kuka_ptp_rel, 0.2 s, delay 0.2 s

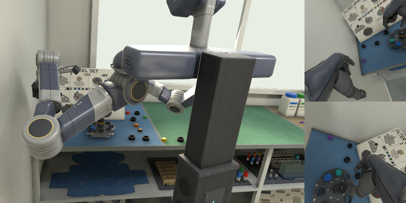R joints -13 59 -48 68 32 -74 17, 526 174 126, 0 0 -100, 73 68 0, 25, tips 15 19 124, 15 75 125, 6 43 73, -10 41 62, -22 40 57. L joints 103 70 -66 115 77 -83 5, 372 421 217, 0 0 -100, -100 0 0, 54, tips 15 1 124, 15 -94 125, 6 -43 75, -10 -40 66, -21 -39 59. Torso joints 612. Base. Camera -666 556 613, 82 -48 -32, -47 -88 11

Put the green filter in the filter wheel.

R: PTP_REL {A1 5.81, A2 -1.72, A3 1.33, A4 3.27, A5 -0.99, A6 -2.38, A7 -0.88}
R: GRIP(25.0)
R: SET_ring({ring_x 0.0, ring_y 0.0, ring_z 2.0})
R: SET_little({little_x 0.2, little_y -0.4, little_z 1.4})
L: PTP_REL {A1 0.05, A2 -0.04, A3 -0.01, A4 -0.07, A5 0.02, A6 0.02, A7 -0.12}
L: GRIP(54.7)
